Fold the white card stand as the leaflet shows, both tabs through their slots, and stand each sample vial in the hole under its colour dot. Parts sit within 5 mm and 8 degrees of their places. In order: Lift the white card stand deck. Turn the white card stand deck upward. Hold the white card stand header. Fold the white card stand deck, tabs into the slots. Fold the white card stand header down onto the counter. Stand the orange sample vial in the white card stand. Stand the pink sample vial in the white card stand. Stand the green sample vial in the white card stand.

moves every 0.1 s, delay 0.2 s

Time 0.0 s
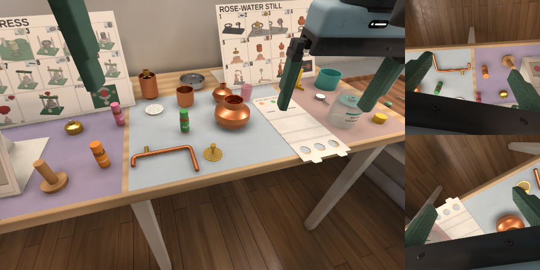C542 R545541314500600501400500504110e606507271 L460521293500600501400500504110e392498271 E502542

hold
R500498500e500503503 L500498500e501502503
R500492500e500507507 L500492499e502503508
R500484500501500500500e498506509 L500485499e504500511
R500478500e497500508 L500479500e505495510
R500474499e495495507 L500474500501500500500e505487505
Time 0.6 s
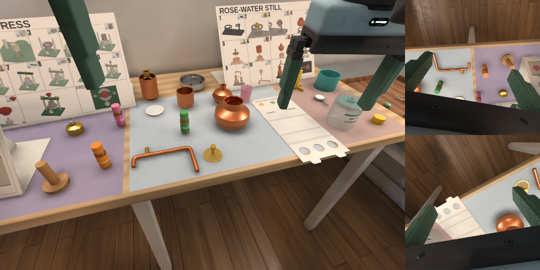C542 R545541314500600501400500504110e606512274 L460521294500600501400500504110e393501275 E502542

R500473500e494492506 L500473499e504480500
R500477500e495489504 L500477499e502478497
R500478500e496487502 L500479500e501478497
R500479500e497486501 L500479501e501479497
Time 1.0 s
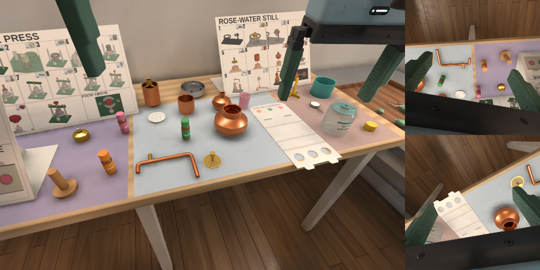C542 R545539317500600501400500504110e604518279 L460519296500600502400500504110e395503278 E502542

R500478500e497484500 L500478500e501478497
R500478500e498481499 L500478500e501478496
R499479500501500500500e498479497 L500479500e501479497
R499481500e498480497 L500480500e501480497
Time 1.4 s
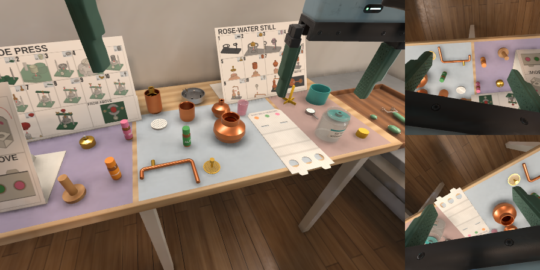C542 R545539319500600501400500504110e602520281 L460519299500600502400500504110e396503279 E502542

R500482501500500500500e498481497 L500482501e501481497
R500487501499500500500e499484498 L500487501e500484498
R500494501e500489498 L500494501499500500500e498488499
R500500501 L500499501
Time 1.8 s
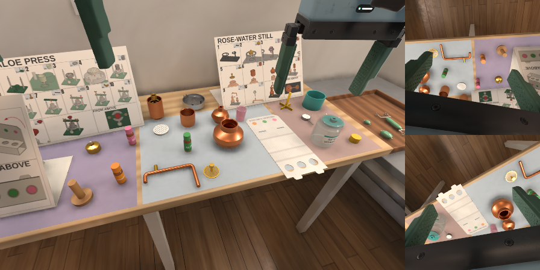C542 R545540323500600501400500504110e602521283 L460521302500600502400500504110e396504281 E502542

hold
hold
R500497499500500500500
R500498499
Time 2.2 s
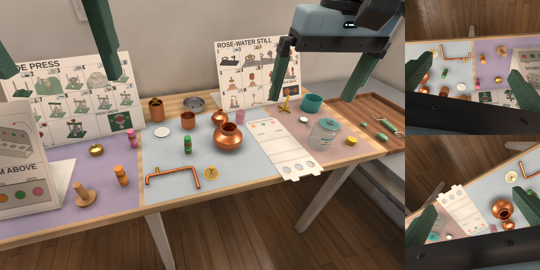C542 R545543324500600501400500504110e602523284 L460523303500600501400500504110e396506282 E502542

B500499501
B500496504
B501492507
B502487511
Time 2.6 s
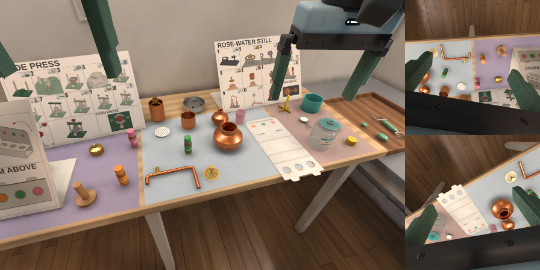C542 R545543324500600501400500504110e602523284 L460523303501600501400501504110e396506282 E502542

B502483515
B502480519
B503476523
L500500500 B504473526
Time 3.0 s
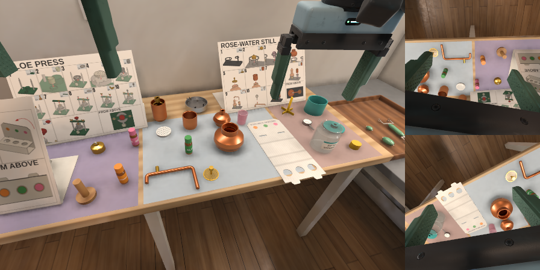C542 R545543324500600501400500504110e602523284 L460523303501600501400501504110e396506282 E502542

B504470528
B504467530
B505465532
B505464533
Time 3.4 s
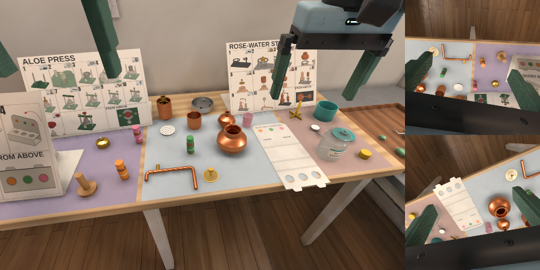C542 R545543324500600501400500504110e602523284 L460523303501600501400501504110e396506282 E502542

B505463534
B505463535
B505463536
B505463535
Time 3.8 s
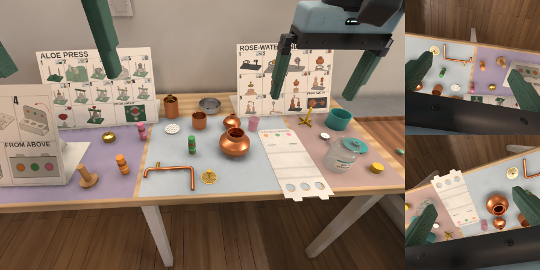C542 R545543324500600501400500504110e602523284 L460523303501600501400501504110e396506282 E502542

B505463534
B505465532
B505467531
B504469529
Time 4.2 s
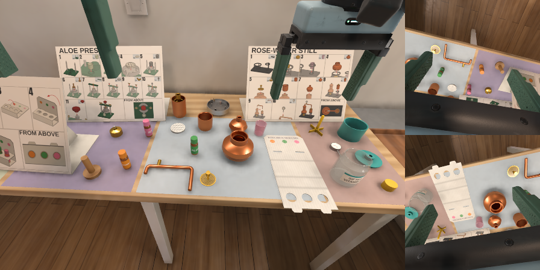C542 R545543324500600501400500504110e602523284 L460523303500600501400500504110e395506283 E502542

B503472526
B503475523
B503479520
B502482517
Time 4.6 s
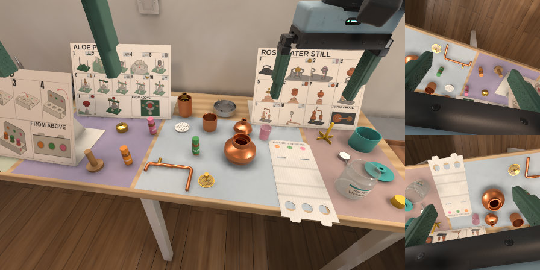C542 R545543324500600501400500504110e602523284 L460523303500600501400500504110e395506283 E502542

B502486513
B501491509
B500495504
hold
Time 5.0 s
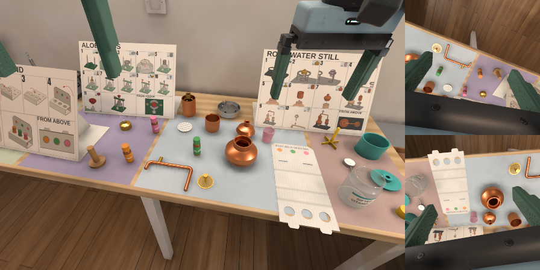C542 R545543324500600501400500504110e602523284 L460523303500600501400500504110e395506282 E502542

hold
hold
hold
hold
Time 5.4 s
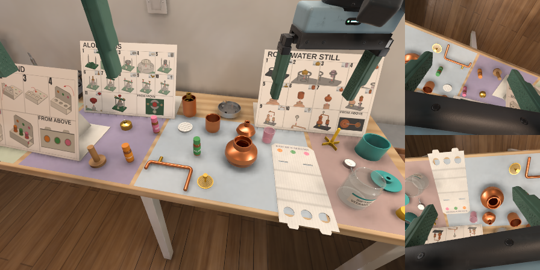C542 R545543324500600501400500504110e602523284 L460523303501600501400500504110e396506282 E502542

E493501
E472503
E440506
E407509
E384512
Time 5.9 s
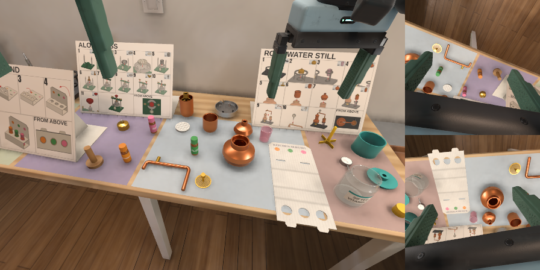C542 R539543327500600501400500498110e599523291 L456523301500600501400500498110e393506276 E498542

E377513
E388511
E415508
E450505
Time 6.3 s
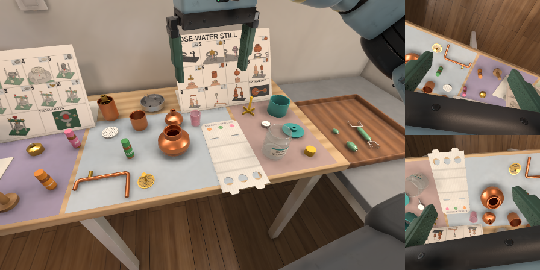C545 R490542335499600501412500452110e559522330 L428522274500600501412500452110e383505222 E471545

hold
hold
hold
hold
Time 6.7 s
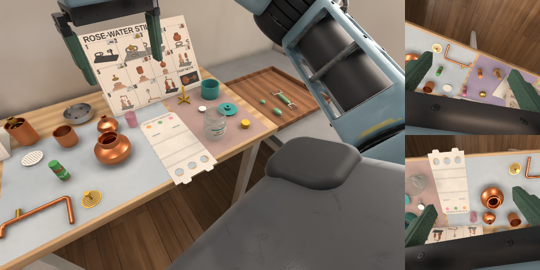C546 R466541331499600501425500434110e535522342 L420522257500600501425500433110e388504197 E458546

hold
hold
R506517504502499501500e515499503 L513514510505499496500e499500495
R513535508503499501500e530498506 L526529521511499492500e496506494
R518543510502499501500e535499506 L533535525513498490500e493514500
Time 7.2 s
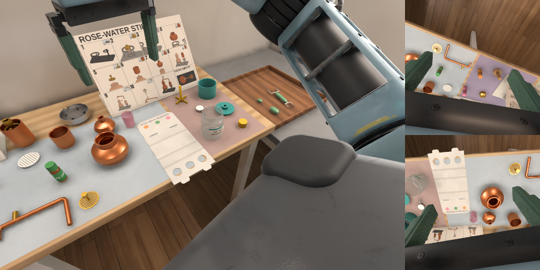C546 R467544331499600502426501433110e537521343 L422524258502600504426504433110e388504196 E457546

R518544510502499501489e531508506 L535536526514498489500e491520504
R517546511501500501500e526518507 L534536527514498489500e490522503
R517547510500501501481e524523506 L534536527514498488491e492522506
R517546510499502501500 L534535527515498488500
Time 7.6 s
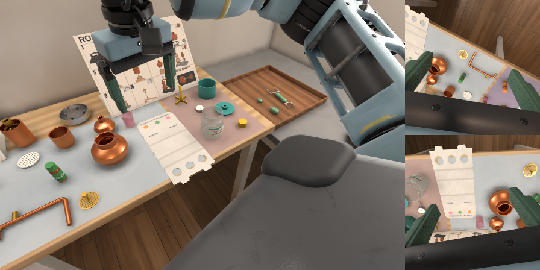C546 R475566336498600505426502432092e550525345 L438541271518595526431531434110e385511196 E457546

R517546509499503500482 L534535526515498489485
R518546509499504500500 L534536526515498489500
R518545509498504500482 L534535527515498489488
R518546510498504499500 L534535526514498489500
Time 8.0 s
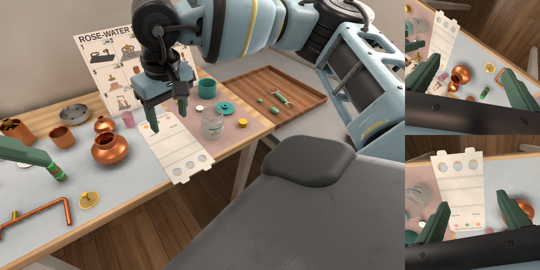C546 R482584340497600504424501435067e560535347 L451555281531585543439552441089e382522201 E457546

R517546510498505499485e517516499 L534535526514499489488
R517545509498505499500 L533535525515499488500
R516542509498505499500 L531536524515498488489
R513535507499504499500 L528538523515498489500
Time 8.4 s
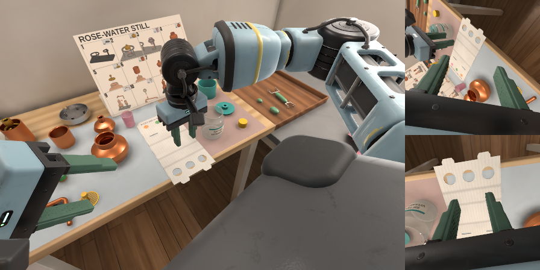C546 R490604344499600501419500441038e567543346 L465570292542568560451573452065e382536210 E457546

R510526506500503499500 L524537521513498490500e510562511
R506514503500502500500 L514524512509499493500e508542504
L505508504
hold
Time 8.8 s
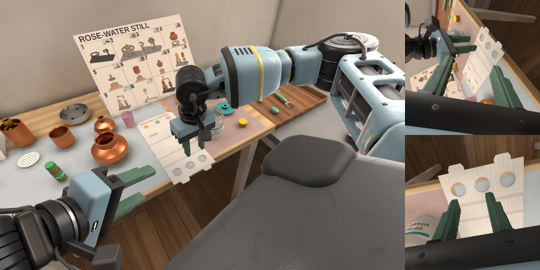C546 R494616347500600500417500445038e571548345 L474584300549550571462586465054e386558215 E457546

hold
R500519501
R501536502
R501532501
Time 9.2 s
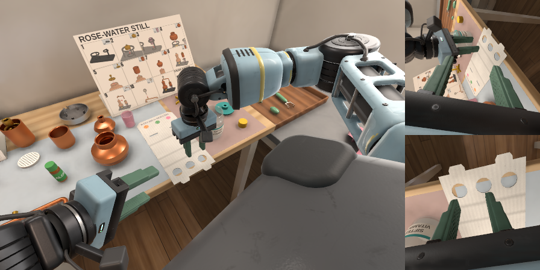C546 R494619347500600500417500445038e570549346 L475584300549549572463587466054e386559215 E457546

R500517500500500500500
R500511500
R500510500
R500506500
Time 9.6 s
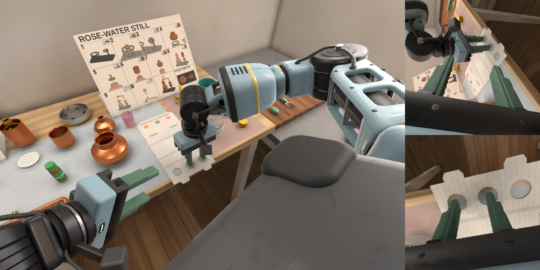C546 R495629347500600500417500445038e569553345 L475584300549549572463586466054e386559215 E457546

hold
R500503500499500500462
hold
hold
hold
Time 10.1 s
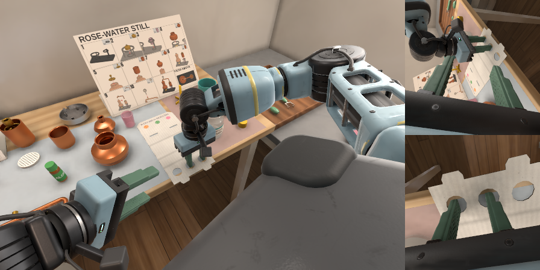C546 R495630347500600500416500445031e569554345 L475584300549549572463587466054e386559215 E457546

hold
hold
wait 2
R504491501 L505519510506499495488
R508480502e511488499 L511538518511498491484
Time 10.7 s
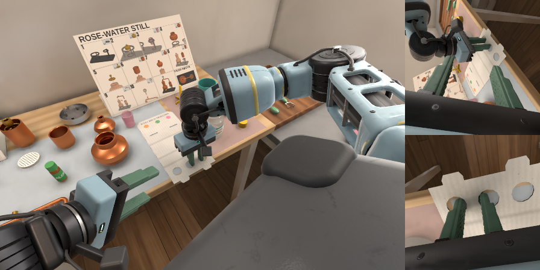C546 R495630348500600500416500445023e569553345 L475584300549549572463586466054e386559215 E457546

R509476494 L510546517513498489500
R508479483 L505542514513498490500
R510488475 L502532509509498493500
R511495473 L500520506506499496500
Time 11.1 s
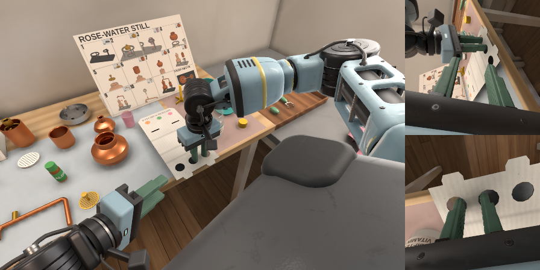C546 R498620343500600500417500445023e574549345 L478603308554527580478596482038e395587209 E457546

R508499483500500500500 L500514505504499497500
R503500494 L500512505503499497500
L500508503
R500501500 L500503501501500500500
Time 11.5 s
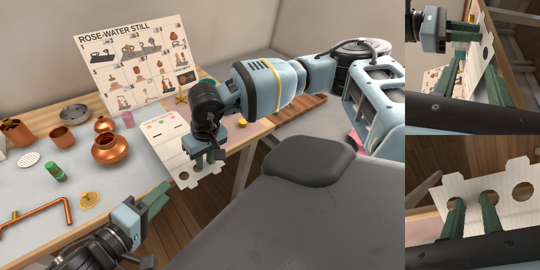C546 R501620337500600500417500445023e577549344 L478608310554520582482598488038e400597205 E457546

L500500500
hold
L500502501501500499500
L503510507504500494500
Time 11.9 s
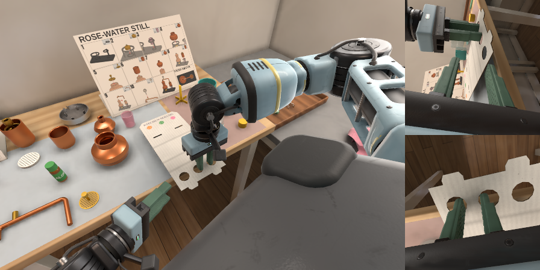C546 R501620337500600500417500445023e577549344 L478609310554519582482598489038e401597205 E457546

L507518514507500490497
L509521517507500489500
L508518517506500490495
L509512516504500494500
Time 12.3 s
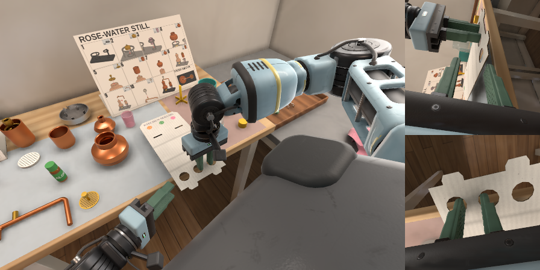C546 R501620337500600500417500445023e577549344 L481615315556506583494600496035e410606204 E457546

L509507516502499498496
L510504516
L510503514
L506501509
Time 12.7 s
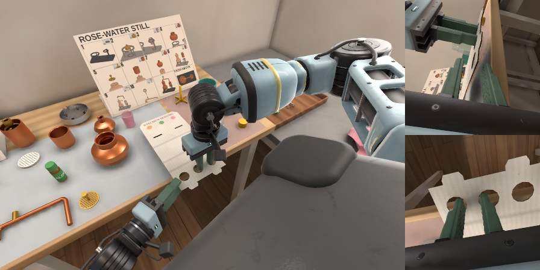C546 R501620337500600500417500445023e577549344 L485619322555500583500600500026e418610209 E457546

hold
hold
L500500499500500500474
hold
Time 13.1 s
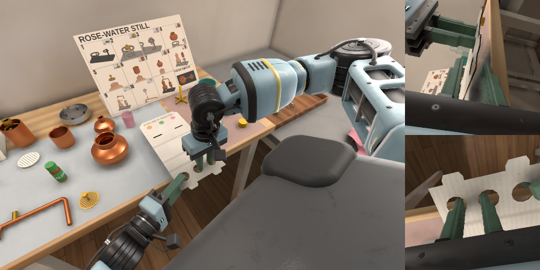C546 R501620337500600500417500445023e577549344 L486619325555500583500600500026e420610211 E457546

L500500500
hold
hold
hold
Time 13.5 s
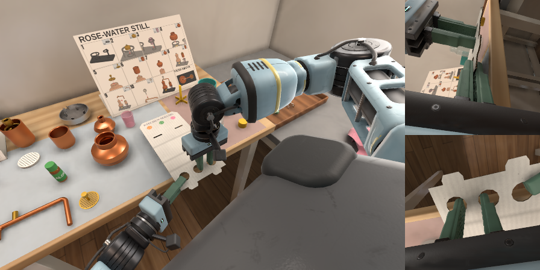C546 R501620337500600500417500445023e577549344 L486619325555500583500600500001e420610211 E457546

R500500500500500500513
hold
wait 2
R500492500
R500478500
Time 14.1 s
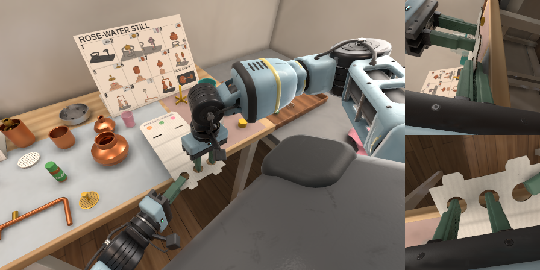C546 R501620337500600500417500445036e577549344 L486619325555500583500600500001e420610211 E457546

R500467501499504499500
R500462503497511498500
R499462504495516497500e498485501
R499463505494518497500e496485501
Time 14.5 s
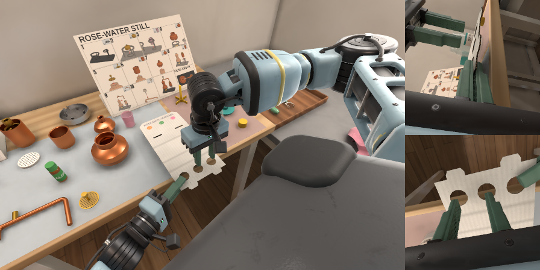C546 R501610337501600499414500449036e577545344 L486619325555500583500600500001e420610211 E457546

R499463504494518497503e498486500
R499464504494518497500
R498466504493518497503 L501499498503500502500
R499469503493517496500 L504501494508500506500
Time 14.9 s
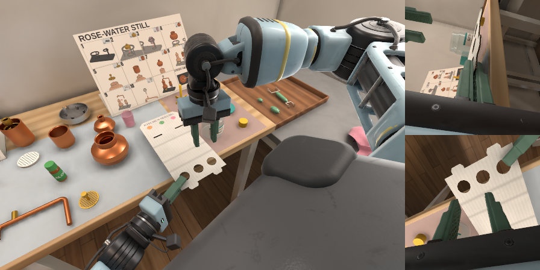C546 R501593339502599489404500474039e577540344 L486619325555500583500600500001e420610211 E457546

R498467503494517497503 L504497493513500509500
R498468503494518497500 L505496492515500510500
R499470503494518497504 L505497492514500509500
R499471503494518497500 L504497492514500509500e510511491
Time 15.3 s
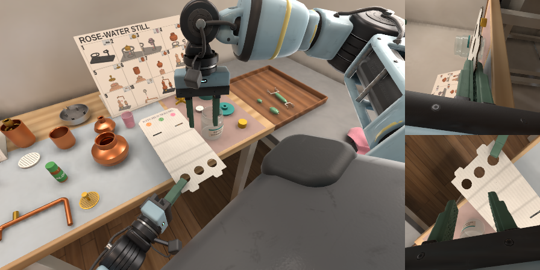C546 R500577341502597477400503504045e575536344 L488619322556492583488598517001e423614208 E457546

R498472503494518497505e497488499 L503497493514500510500e509510493
R498473502494517496500 L503497493515501510500e509507494
R498473502495517497506 L503497493515501509500e508505495
R498476502494518497500 L502498493514500509500e507505496
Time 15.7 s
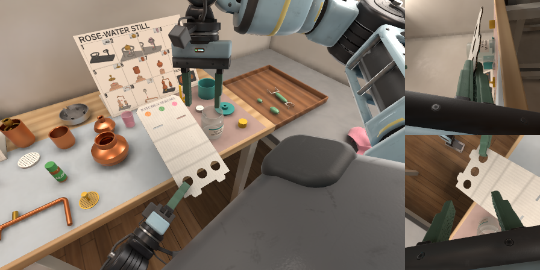C546 R500566341499595469404508527054e574531344 L489617319558484580477591535001e428617204 E457546

R499477502494518497506 L502498493514500509500e507504497
R498477502494518497500 L502497494514500510500e506502498
R498479502494518497507 L501498494514500510500e505502499
R498481502494517497500 L500498494514501509500e505502500
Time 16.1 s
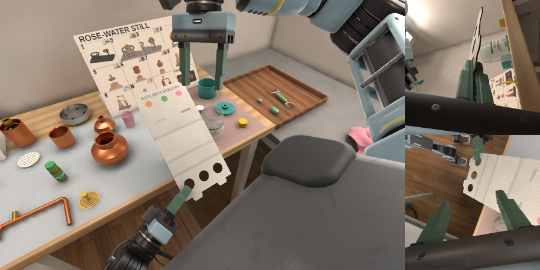C546 R499555342494592461415515550066e573528343 L490616316561475575465577554001e430618203 E457546

R498481502494517497508 L500498495515501509500e504501502
R497482502494518497500 L501497495515500509500e503501503
R498483502494518497509 L499498495514500510500e502500503
R498484501494518497500 L499498495514501510500
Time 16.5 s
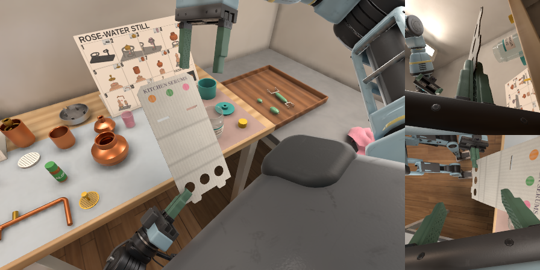C546 R498545343486588455435526571081e573525343 L491615313566467567455554571001e432619203 E457546

R498488501496513498500 L499498495514501509500
R499495501498506499500 L498498496514501509500
L498498497511501507500
L499499499506500503500
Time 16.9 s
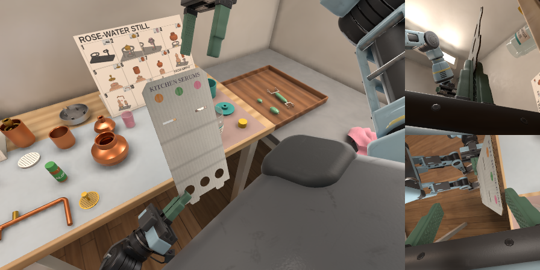C546 R497540344479586453450532580090e574524342 L490614311571463560450534580001e432618205 E457546

hold
L500500500500500500500
hold
R498508495500500500490
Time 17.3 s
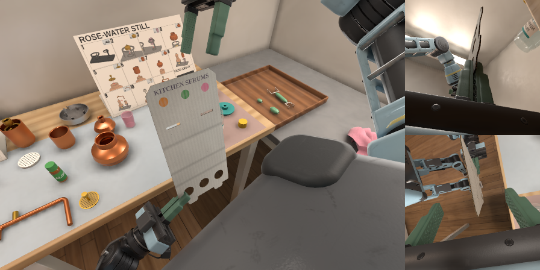C546 R497540344479586453450532580090e574524342 L490614311573462557449526582001e433618205 E457546

R495523487
R494529484500500500475
R495524487
R496517491500500500470
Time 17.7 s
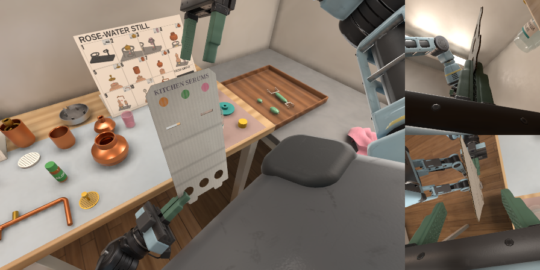C546 R496547340480586453450532580073e576527343 L489614311573462557449526582001e432618205 E457546

R497513493
R498509494
R499504497
hold
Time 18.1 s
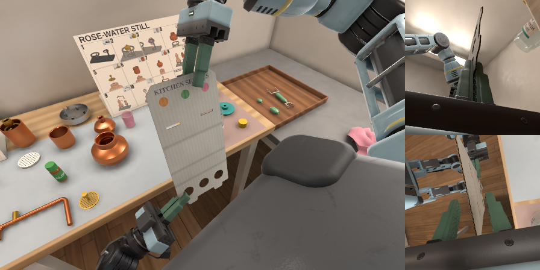C546 R494554336480586453450532580036e577529343 L489614311573462557449526582001e432618205 E457546

hold
R500500500500500501464
hold
hold
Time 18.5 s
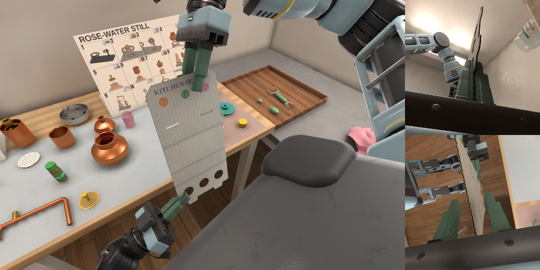C546 R494555336479586453450532580035e577529343 L489614311573462557449526582001e432618205 E457546

hold
hold
hold
hold
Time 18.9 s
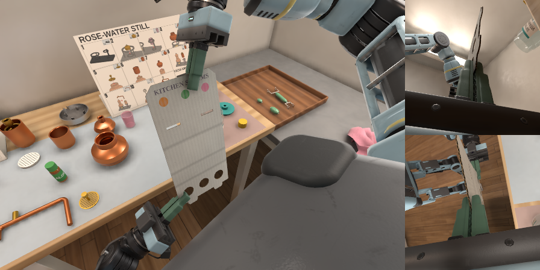C546 R494555336479586453450532580001e577530343 L489614311573462557449526582001e432618205 E457546

hold
R500500501501500501500 L501499498493500496500
R499501502503500502500 L502499497486500491500
R499501502504500502500 L503498496484500490500
R498501501504500502500 L502497497485500490500
R498501502504500502500 L501496497484500490500
